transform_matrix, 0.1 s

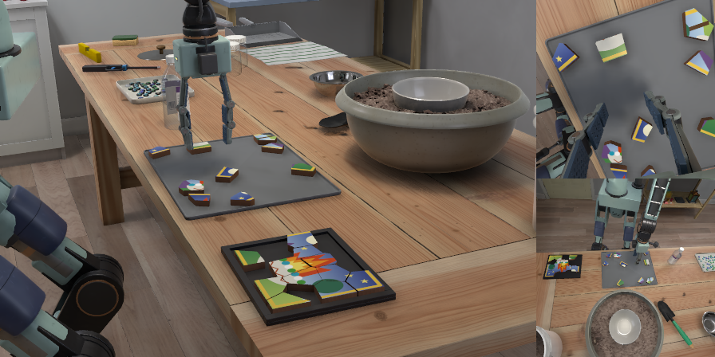R 385 197 65, 1 -1 -100, 98 21 1, 63. Base. Camera 359 -1178 510, 9 93 -37, 99 -11 -3
matrix: -0.212 0.977 0.008 0.385 0.977 0.212 -0.009 0.197 -0.011 0.006 -1.000 0.065; gripper: 0.063
base: 0.000 0.000 0.000

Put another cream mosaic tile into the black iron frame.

matrix: -0.213 0.977 0.008 0.373 0.977 0.213 -0.005 0.251 -0.006 0.007 -1.000 0.059
